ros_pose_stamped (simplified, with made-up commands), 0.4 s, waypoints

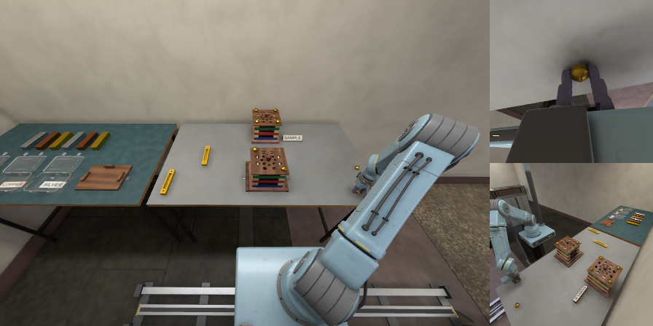R 447 -364 17, 0 1 -100, -12 -99 -1, 24. Base. Camera 18 184 712, 66 0 -75, 0 -100 0
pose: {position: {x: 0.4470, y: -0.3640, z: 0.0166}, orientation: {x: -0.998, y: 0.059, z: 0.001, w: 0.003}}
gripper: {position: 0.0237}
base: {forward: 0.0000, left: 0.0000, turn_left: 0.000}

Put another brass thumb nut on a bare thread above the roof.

pose: {position: {x: 0.4471, y: -0.3600, z: 0.0680}, orientation: {x: -0.999, y: 0.046, z: 0.001, w: 0.003}}
gripper: {position: 0.0155}
base: {forward: 0.0000, left: 0.0001, turn_left: 0.000}
